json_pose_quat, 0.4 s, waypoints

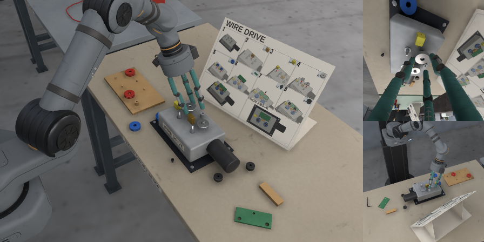R 666 111 110, 20 -31 -93, 48 86 -18, 47. Base. Camera 161 -584 877, 39 60 -70, 84 -54 2
{"arm": {"position": [0.666, 0.111, 0.110], "rotation": [0.138, 0.235, 0.953, -0.131], "gripper": 0.047}, "base": [0.000, 0.000, 0.000]}

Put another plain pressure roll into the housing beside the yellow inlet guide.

{"arm": {"position": [0.666, 0.111, 0.096], "gripper": 0.037}}
